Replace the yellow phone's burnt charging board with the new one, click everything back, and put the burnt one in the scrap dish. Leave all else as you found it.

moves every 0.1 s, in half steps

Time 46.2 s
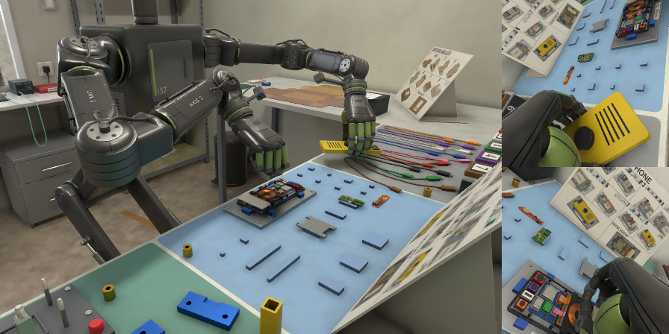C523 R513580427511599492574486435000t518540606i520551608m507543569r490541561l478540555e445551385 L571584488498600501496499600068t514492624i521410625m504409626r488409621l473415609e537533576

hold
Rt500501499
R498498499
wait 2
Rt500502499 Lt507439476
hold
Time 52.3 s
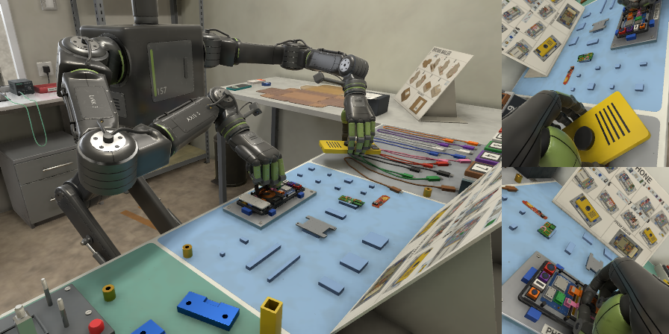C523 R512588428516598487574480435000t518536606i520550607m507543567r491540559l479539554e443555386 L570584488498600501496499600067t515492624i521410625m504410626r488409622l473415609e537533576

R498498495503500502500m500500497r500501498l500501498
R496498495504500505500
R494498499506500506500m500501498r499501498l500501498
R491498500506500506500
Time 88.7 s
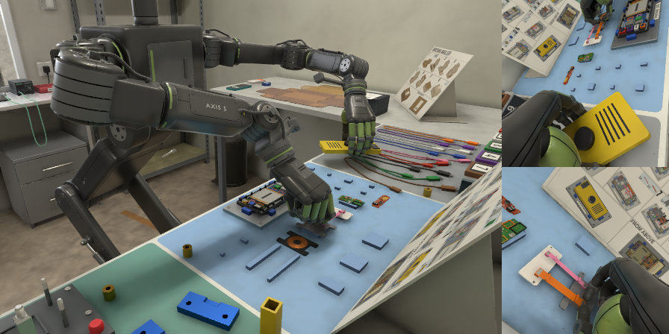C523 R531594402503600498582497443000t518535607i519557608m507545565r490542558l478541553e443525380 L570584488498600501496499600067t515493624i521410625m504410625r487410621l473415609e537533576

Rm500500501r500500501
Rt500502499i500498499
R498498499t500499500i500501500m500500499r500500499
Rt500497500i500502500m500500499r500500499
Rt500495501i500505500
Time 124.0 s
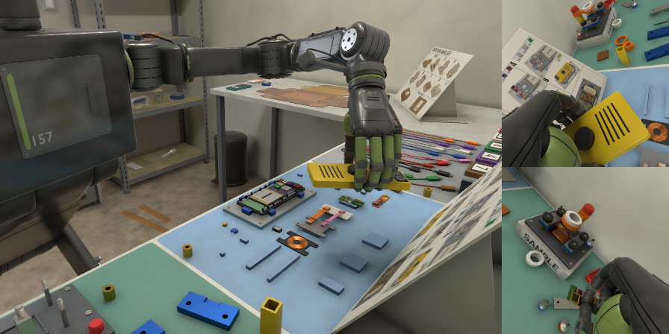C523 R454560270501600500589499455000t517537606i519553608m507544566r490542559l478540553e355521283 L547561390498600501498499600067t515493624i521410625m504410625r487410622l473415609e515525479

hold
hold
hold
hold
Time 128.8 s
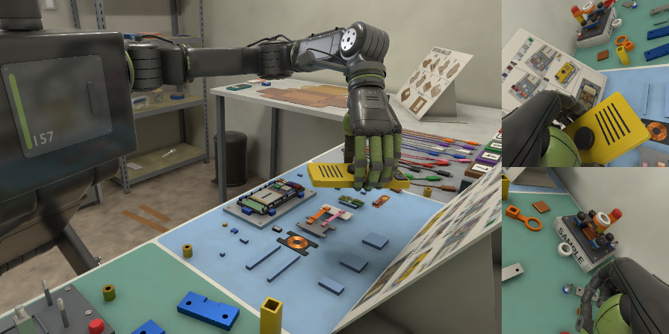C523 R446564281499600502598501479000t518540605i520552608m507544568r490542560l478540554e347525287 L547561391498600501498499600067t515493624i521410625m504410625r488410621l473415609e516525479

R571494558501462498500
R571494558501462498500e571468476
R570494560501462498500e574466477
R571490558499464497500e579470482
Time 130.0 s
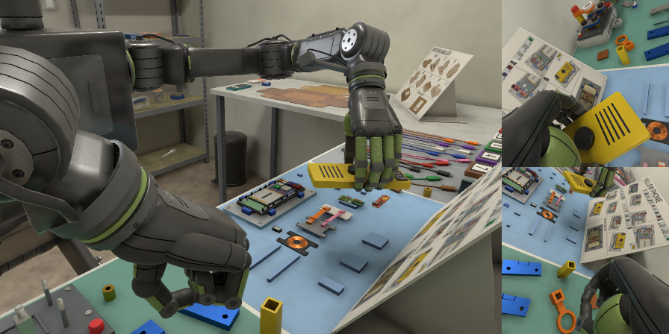C523 R492561318500600500581500559000t517540605i520552608m507544568r490542560l478540554e402514281 L547561391498600501498499600067t515493624i521410625m504410625r488410621l473415609e516525479

R550494542500474500500e572498522
R533494527501482498500e546498516
R515496515501490498500t500501500e523504508
hold
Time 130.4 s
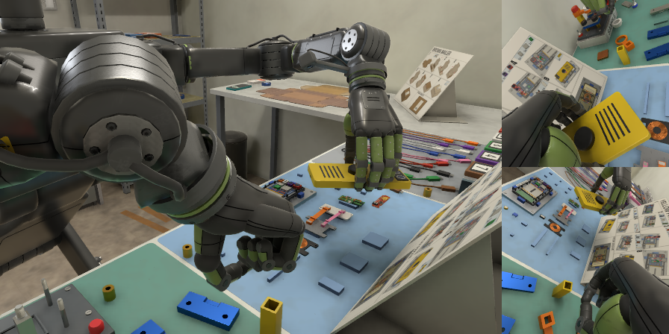C523 R501560324500600500571500570000t517540605i520551608m507544568r490542560l478540554e413513284 L547561391498600501498499600067t515493624i521410625m504410625r488410621l473415609e515525479

hold
hold
hold
hold
R497498498
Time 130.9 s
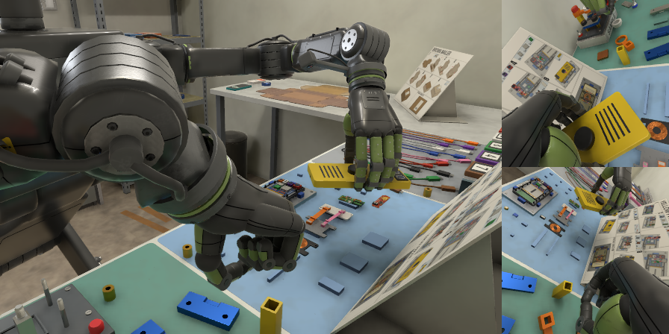C523 R501560324500600500571500570000t517540605i520551608m507544568r490542560l478540554e413514284 L547561391498600501498499600067t515493624i521410625m504410625r488410621l473415609e515525479

hold
R497498498
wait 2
Lr499510500
B499502500
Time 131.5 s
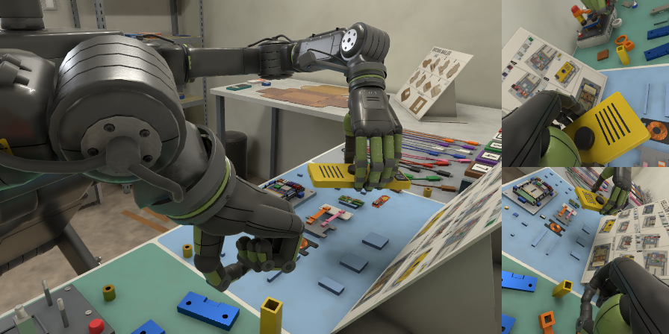C523 R501560324500600500571500570000t517540605i520551608m507544568r490542560l478540554e413514284 L547561391498600501498499600067t515493624i521410625m504410625r488410621l473415609e515525479

B497508500
R499498502 B494518500
B491528500
B488536500
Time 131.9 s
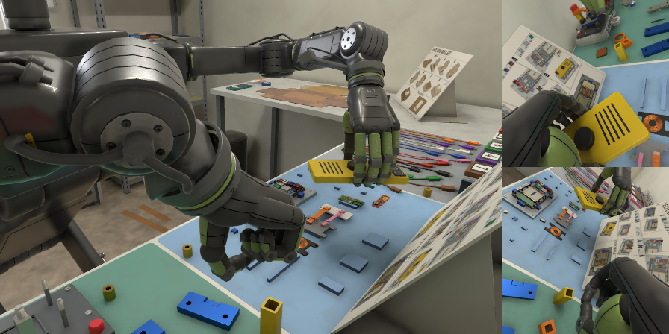C523 R502560330500600501571499570000t517540605i520551608m507544568r490542560l478540554e414514291 L548561397498600501498499600067t515493624i521410625m504410625r487410621l473415609e517525486

B485544501
B483550501
B481555501
B479559500
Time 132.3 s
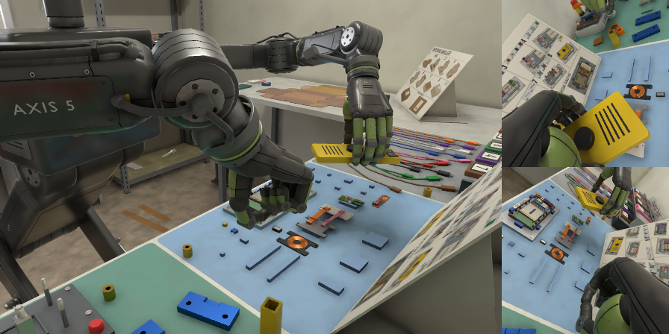C523 R507560353500600501571500570000t517540605i520551608m507544568r490542560l478540554e419514313 L553561420498600501498499600067t515493624i521410625m504410625r487410621l473415609e522525508

B478563500
B478564501
B478564501
B479562501
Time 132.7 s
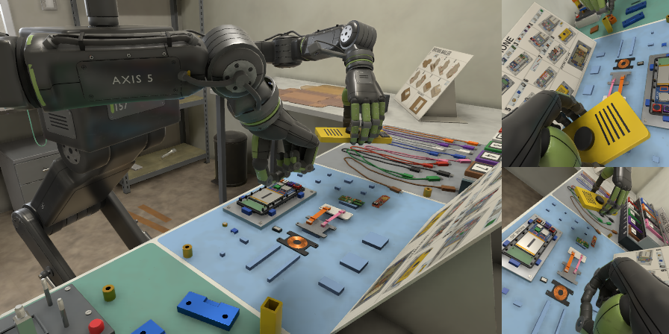C523 R514560381500600500571500570000t517540605i520551608m507544568r490542560l478540554e426514341 L560561449498600500498499600067t515493624i521410625m504410625r487410621l473415609e528525537

B480559501
Rt501502501i500497499 B481555501
B483550500
B485543500
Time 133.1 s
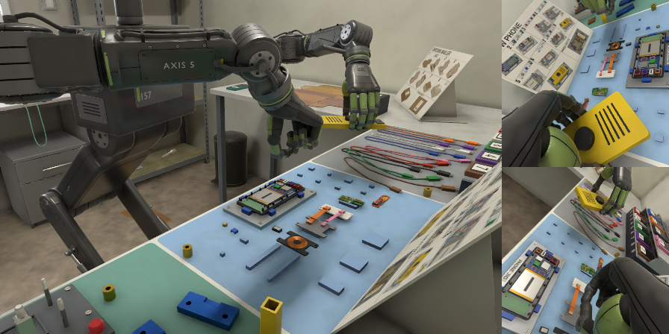C523 R519560407500600500571500570000t517540605i519551609m507544568r490542560l478540554e432514366 L565561474498600500498500600067t515493624i521410625m504410625r487410621l473415609e533525562

Rt500501500i500498498 B488536500
B491527500
Ri501498498 B494518500
B497509501
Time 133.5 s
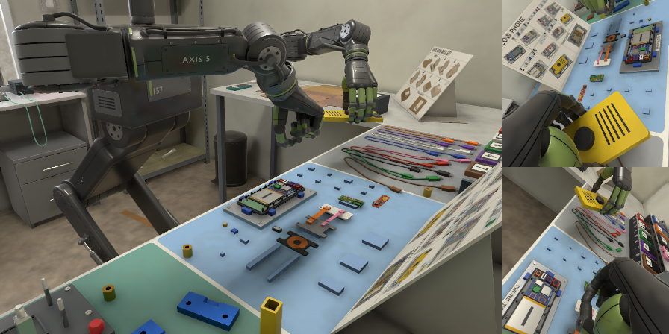C523 R522560419500600500571500570000t517541606i519552608m507544568r490542560l478540554e434514379 L568561486498600500498500600067t515493624i521410625m504410625r487410621l473415609e536525574

hold
hold
Rt500500499
Lt504439476r501510500
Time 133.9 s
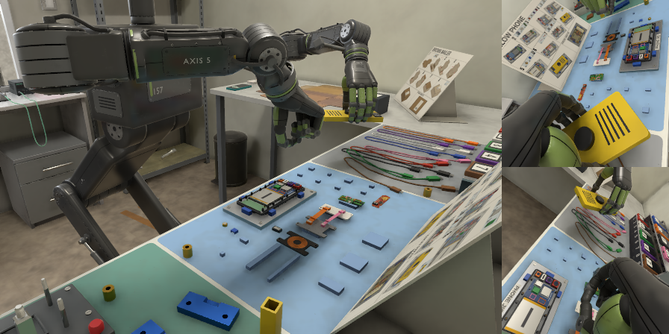C523 R522560419500600501571500570000t517540605i520552608m507544568r490542560l478540554e435514380 L568561487498600501497499600067t515493624i521410625m504410625r487410621l473415609e536525575

hold
hold
hold
hold
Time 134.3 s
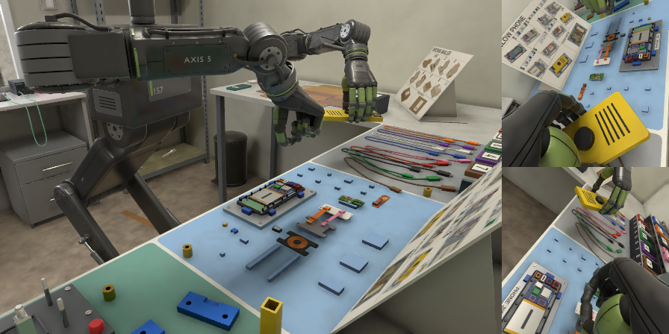C523 R522560420500600500571500571000t517540605i520551608m507544568r490542560l478540554e435514380 L568561487498600500497499600067t515493624i521410625m504410625r487410621l473415609e536525575

R498490499l501500501
R502486501t501499501i500501499m500500502r500500502l501500502
R520502505501500498500t500496502i499505500m500499505l500500502
R541524509t500495501i499507500m500500506r500500502
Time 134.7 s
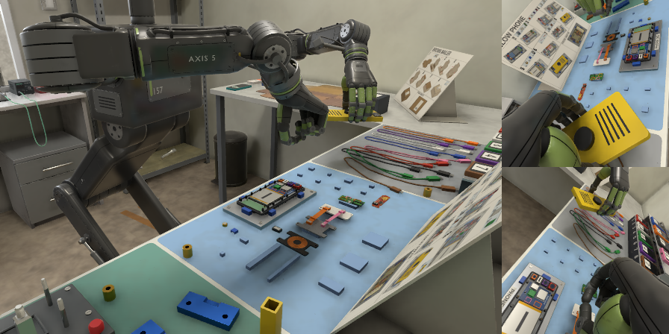C523 R525560421500600501571499571000t517538606i519555608m507543571r490542562l478540556e436514380 L568561487498600501497499600067t515493624i521410625m504410625r487410621l473415609e536525575

R559544510502500497500r500500502l500500502
R569552511502500497500t500499500i499502500r500500502
R572556511504500497500r500500502l500500502
R571556512503500495500
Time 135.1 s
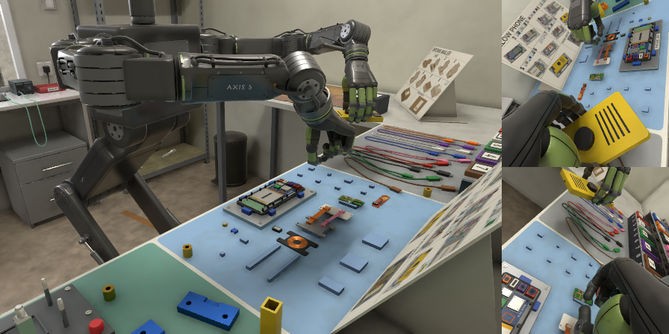C523 R541572423502600503571496571000t517536606i518558608m507544574r490542564l478540558e449521386 L568561487498600501497499600067t515493624i521410625m504410625r487410621l473415609e536525575

R569558511503500495500r500499501l500499501e561536546
R567558512503500495500r500499501
R557560509
R540562506r500499501l501500501
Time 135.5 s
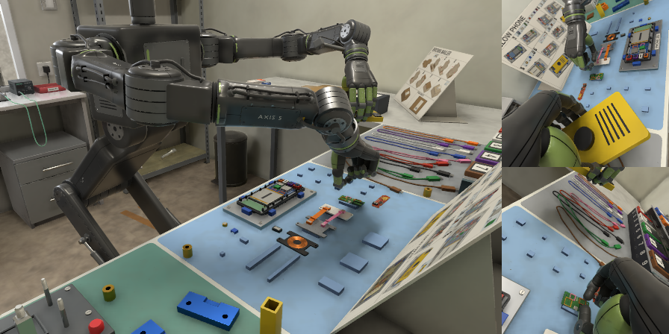C523 R555585425504600505571494571000t517536606i518558608m507544574r490541565l478539559e462530397 L568561487498600500497499600067t515493624i521410625m504410625r487410621l473415609e536525575

R521548503
R504530500
R498512499
R496502500501500498500
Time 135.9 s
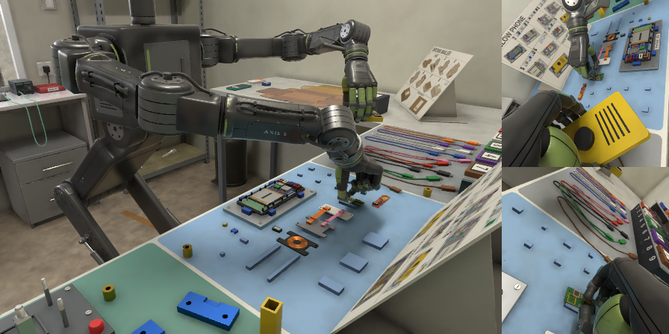C523 R557591425504600505571493571000t517536606i518558608m507544574r490540566l479539560e465535401 L568561487498600501497499600067t515493624i521410625m504410625r487410621l473415609e536525575

hold
hold
R500504500499496497500
R502512501499490497500
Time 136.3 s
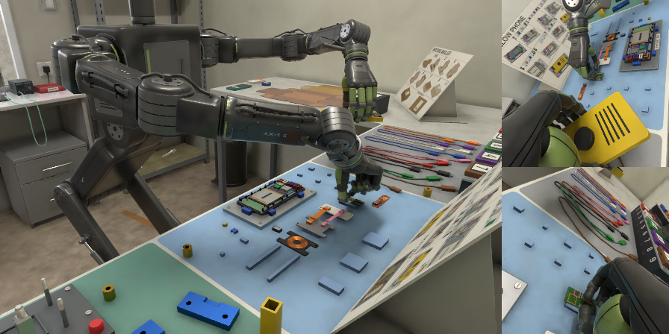C523 R557593426505600505569492572000t517536606i518558608m507544574r490540566l479539560e465536401 L568561487498600500497499600067t515493624i521410625m504410625r487410621l473415609e536525575

R499516502
R497514501
R497508498
hold
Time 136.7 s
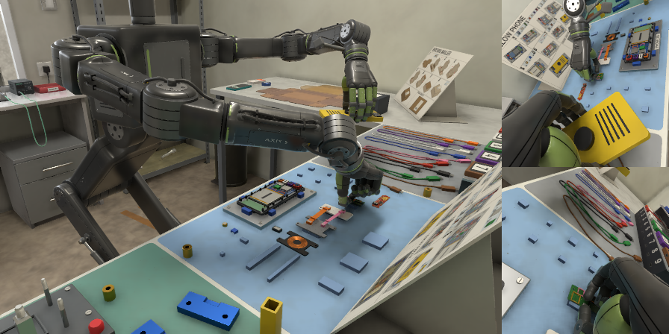C523 R557595426506600506567492574000t517536606i518558607m507544574r490540566l479539560e466538403 L568561487498600500497499600067t515493624i521410625m504410625r487410621l473415609e536525575

hold
hold
Rt500504501i500496501
hold
Rt500501500i500496501
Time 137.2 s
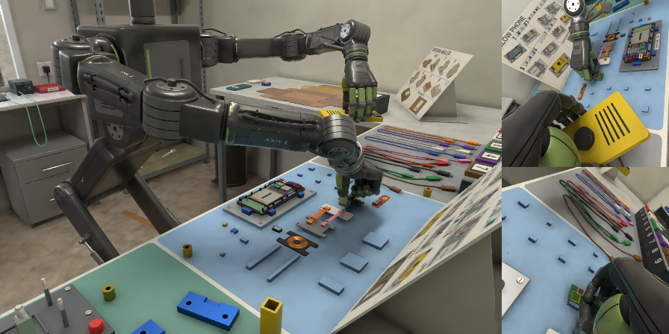C523 R557595426506600506567492574000t517538607i519555608m507544574r490540566l479539560e466538403 L568561487498600500497499600067t515493624i521410625m504410625r487410621l473415609e536525575

Ri500499500
Rt501503498i501497498m500500499r500500499l500500499
Rt501505497i501497497m500500497r500500497l500500497
Rt501506497i501496498
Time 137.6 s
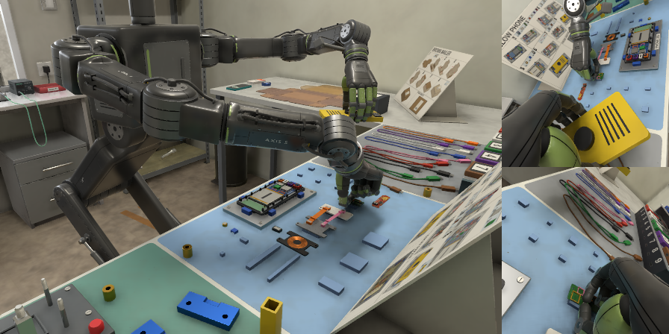C523 R557595426505600505567492574000t517538606i519554607m507544572r490540564l479539558e466538403 L568561487498600500497499600067t515493624i521410625m504410625r487410621l473415609e536525575

Rt501507497i501495497m500500497r500500497l501500497
Ri501494497m500500497r500500497
Rm500500497r500500497l501501498
Rm500500497r500500497l500500498
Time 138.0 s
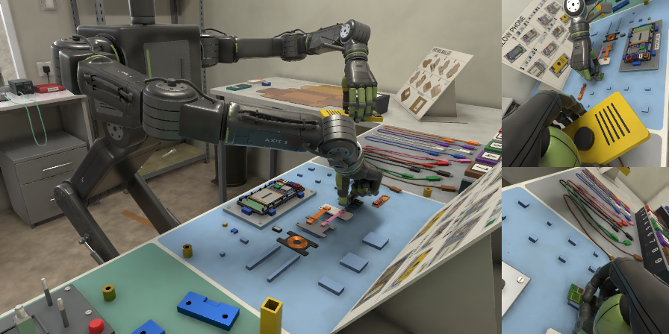C523 R557595426505600505567492574000t518538606i519554608m507544568r490540560l479540555e466538403 L568561487498600500497499600067t515493624i521410625m504410625r487410621l473415609e536525575

R497498501
R497492501m500500497r500501497l500500498
R497486501
R498480499m500500497l500501498
R498480499
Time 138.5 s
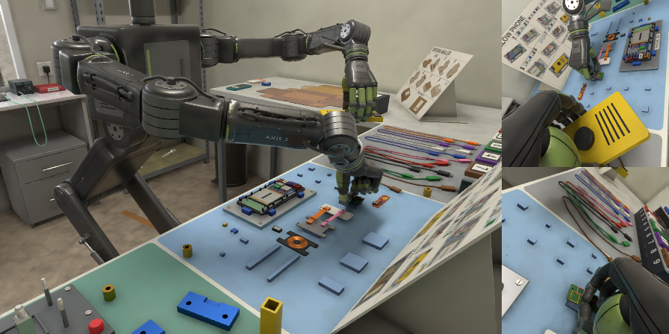C523 R557593426505600505567492574000t518538606i520554608m507544565r490541558l479540553e466537403 L568561487498600500497499600067t515493624i521410625m504410625r487410621l473415609e536525575

R497486501t501507496i501493496m500501498r499501499
hold
Rr500501499l500501499
hold
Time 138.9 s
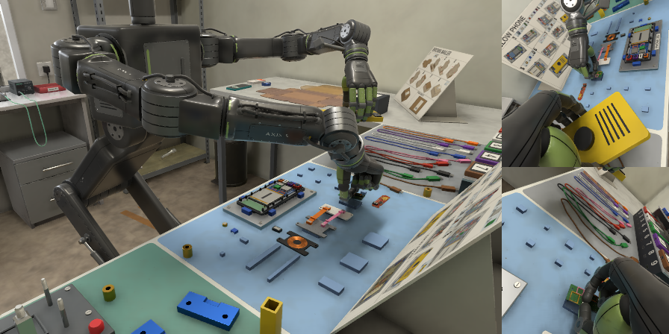C523 R557592426505600505567492574000t518538606i520554608m507545563r490542557l478541551e466536402 L568561487498600500497499600067t515493624i521410625m504410625r487410621l473415609e536525575

R496492500
R492478498r500501499
R482462495502500501500
R453456490501500503500e461470455
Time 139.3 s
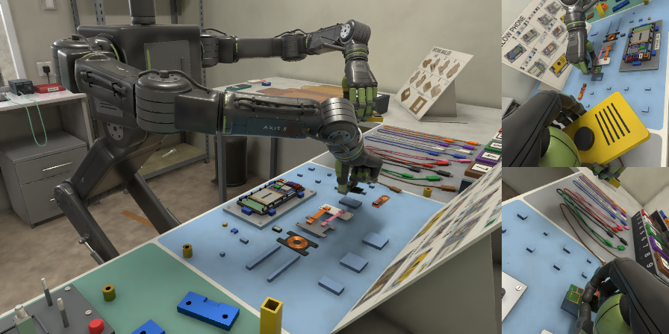C523 R555587425505600506567492574000t518538606i520554608m507545563r490543556l478542551e465534400 L568561487498600500497499600067t515493624i521410625m504410625r487410621l473415609e536525575

R422460484502502505500e440466435
R403476478502504508500e420472430
R395490475502504508500e414484436
R392498476502504508500e417488444
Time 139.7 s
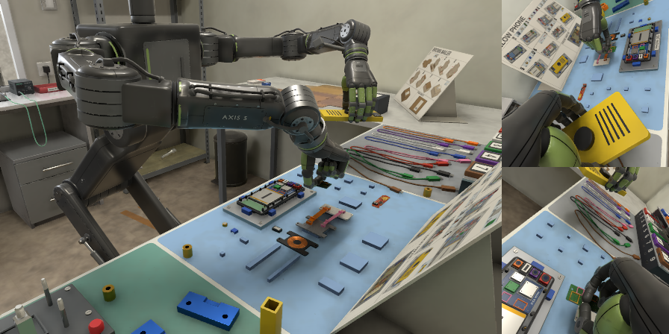C523 R534582421500600506569495572000t518538606i520554608m507545563r490543556l478542551e448528386 L568561487498600500497499600067t515493624i521410625m504410625r487410621l473415609e536525575

R394498477502502508500e416490453
R394500477502502508500e411492459
R396498476502504508500
R403510478502504508500
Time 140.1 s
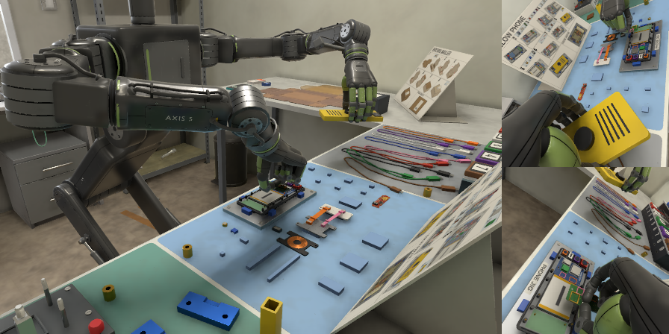C523 R512583416495600508572498570000t518538606i520554608m507545563r490543556l478542551e428526377 L568561487498600500497499600067t515493624i521410625m504410625r487410621l473415609e536525575

R417520481501502507500
R447528489
R479526497501500503500
R496516500
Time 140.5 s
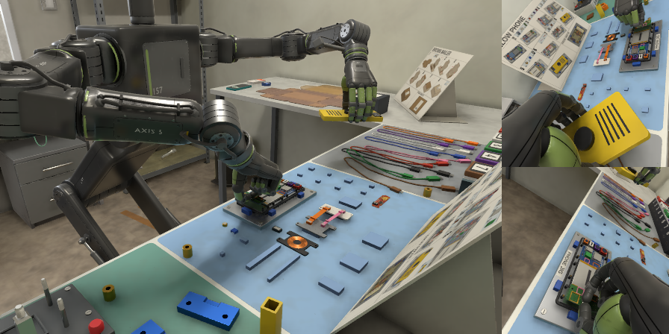C523 R502588414493599508572500569000t518538606i520554608m507545563r490543556l478542551e418528374 L568561487498600501497499600067t515493624i521410625m504410625r487410621l473415609e536525575

L499498502
hold
hold
hold
hold
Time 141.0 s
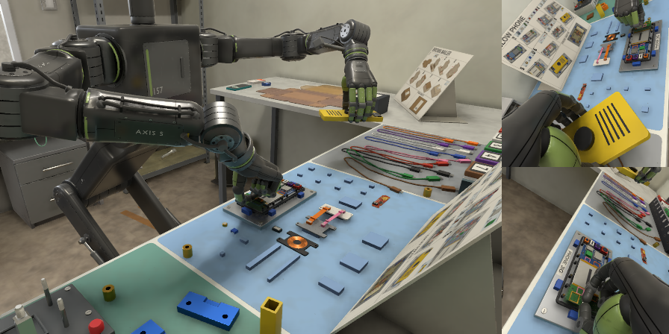C523 R503588414492599508572500569000t518538606i520554608m507545563r490543556l478542551e418528374 L568561487498600501497499600067t515493624i521410625m504410625r487410621l473415609e536525575

R499498502
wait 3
R500500500
R500504500502502501500
R497508501
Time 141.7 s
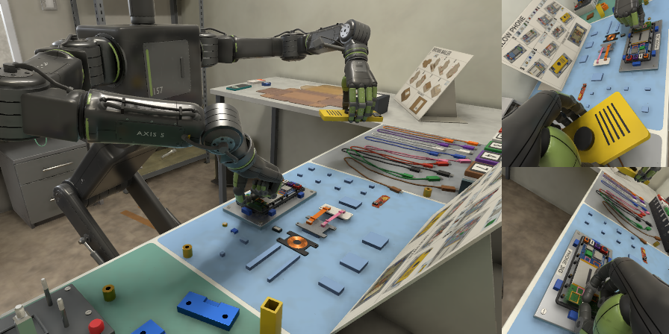C523 R503589414492599509573500569000t518538606i520554608m507545563r490543556l478542551e419528374 L568561487498600501497499600067t515493624i521410625m504410625r487410621l473415609e536525575

R497508501
R497508501
R497506501
hold
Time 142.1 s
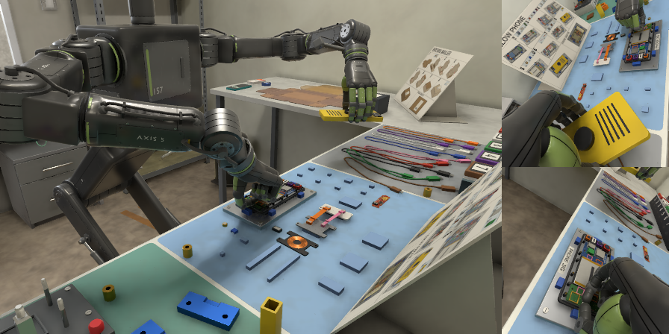C523 R503591414492599509573500569000t518538607i520554608m507545563r490543556l478542551e419529374 L568561487498600501497499600067t515493624i521410625m504410625r487410621l473415609e536525575

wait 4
R497500501
hold
hold
Rt501504498i500497498
R497500498t500499500i500499500
R497502498t500498500i500502500
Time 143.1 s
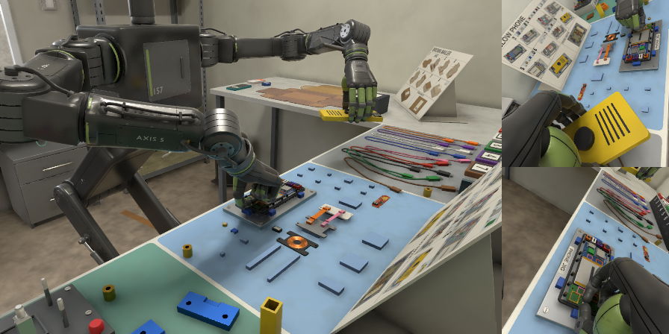C523 R503591414492599509573499569000t518538607i519554608m507545563r490543556l478542551e419529374 L568561487498600501497499600067t515493624i521410625m504410625r487410621l473415609e536525575

R497502498
R497502498t500499500
hold
R497504501
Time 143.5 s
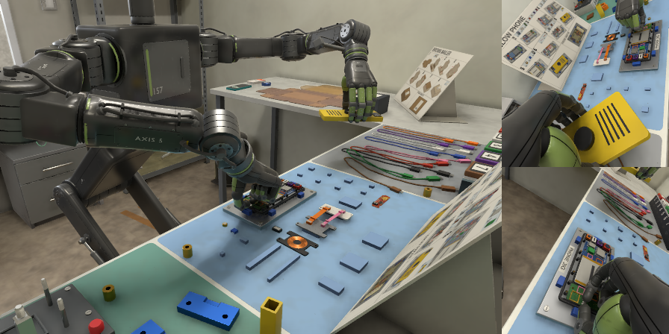C523 R502591414492599509573499569000t518537607i520555607m507545563r490543556l478542551e418530374 L568561487498600501497499600067t515493624i521410625m504410625r487410621l473415609e536525575

R499504502i500501501
R501502503
R500502504i500502501
R500500504
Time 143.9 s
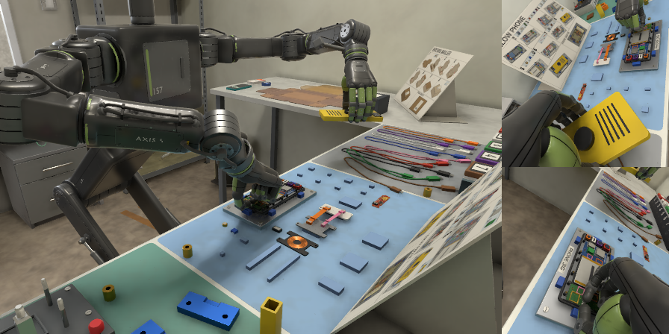C523 R503591414492599509573499569000t518537606i520555607m507545563r490543556l478542551e418530374 L568561487498600501497499600067t515493624i521410625m504410625r487410621l473415609e536525575

hold
R499498502i500503502
hold
hold
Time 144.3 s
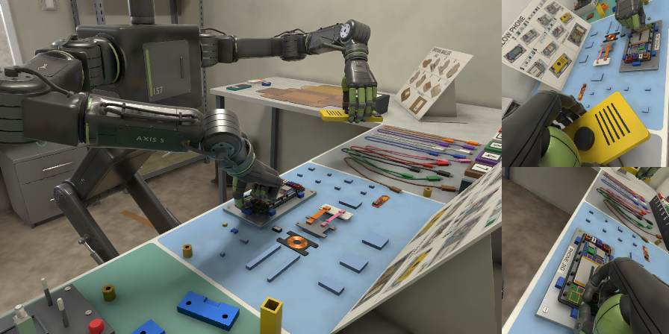C523 R503591414492599509573499569000t518537606i520556607m507545563r490543556l478542551e419530374 L568561487498600501497499600067t515493624i521410625m504410625r487410621l473415609e536525575

Ri499503502
R498496503
R499488502
R499480502e504486500
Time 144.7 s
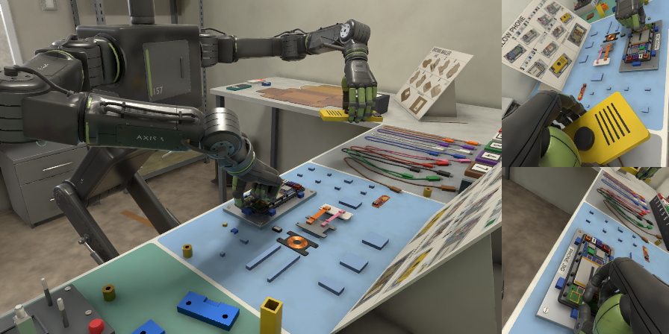C523 R503590414492599509573500569000t518537606i519557608m507545563r490543556l478542551e419529374 L568561487498600501497499600067t515493624i521410625m504410625r487410621l473415609e536525575

R499472502
R499476502
Ri500499499
hold
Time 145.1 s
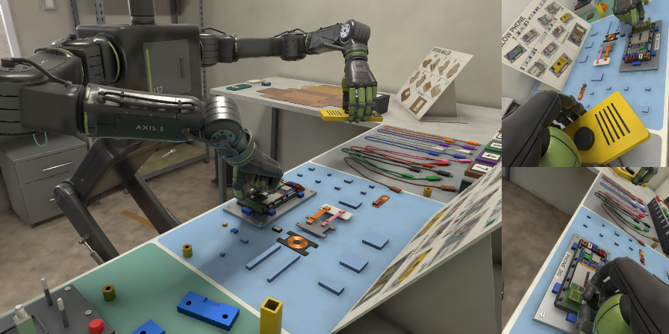C523 R503586414492599509573500569000t518537606i519558609m507545563r490543556l478542551e418527374 L568561487498600501497499600067t515493624i521410625m504410625r487410621l473415609e536525575

hold
Ri501499499
Rt500504500i500495500m499498511r500498510l501497509
Ri500495500
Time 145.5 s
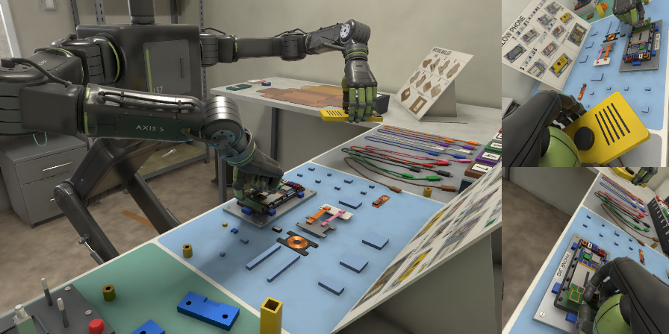C523 R503586414492599509573500569000t518537606i519556608m506544565r490542558l478540553e418527374 L568561487498600501497499600067t515493624i521410625m504410625r487410621l473415609e536525575

Rt500504500i500495500
Rt500500499i500498499m500501503
Rt501503497i501496497m500501500l500501499
Rt501506495i501494495m501500497r500500497l501500497
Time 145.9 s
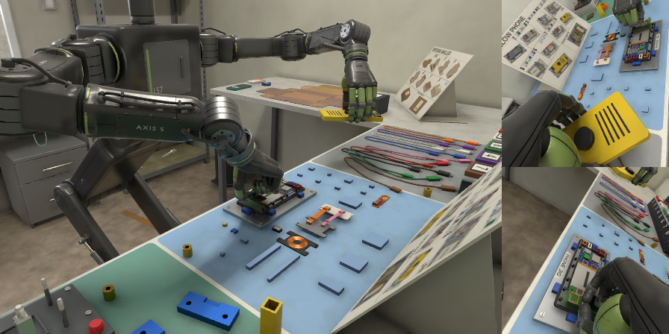C523 R503586414492599509573500569000t517538607i519554609m506543574r490541566l479539560e418527374 L568561487498600501497499600067t515493624i521410625m504410625r487410621l473415609e536525575

Rt501507496i501493496l501500497
Rt501508496i501493496m500500497r500500497l501500497
Rm500500497r500500497l501500497
Rm500500497
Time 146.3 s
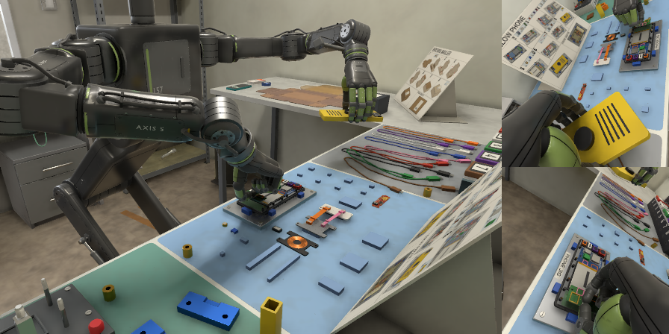C523 R503586414492599509573500569000t517538607i519554608m506543570r490540562l479539556e418527374 L568561487498600501497499600067t515493624i521410625m504410625r487410621l473415609e536525575

Rm500500497r500500497l500500498
hold
R498504499503498502500m500500497r499501497l500501498
R498510499504498505500
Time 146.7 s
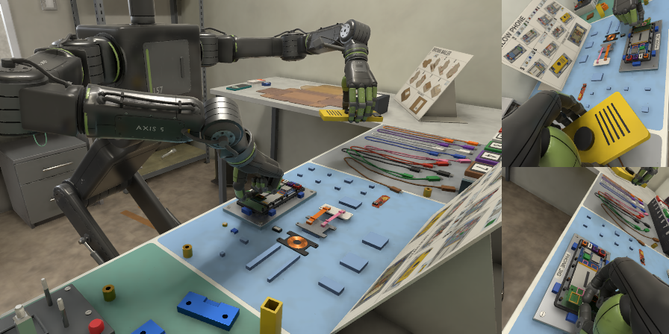C523 R503587414492599509572500569000t517538607i519554608m507543567r491540559l479539554e419527374 L568561487498600501497499600067t515493624i521410625m504410625r487410621l473415609e536525575

R498514499504498505500m500500497
R498512499m500501498r500501498l500501499
R498510499 Li500537494m500521497r502510500
R497508501500500500500
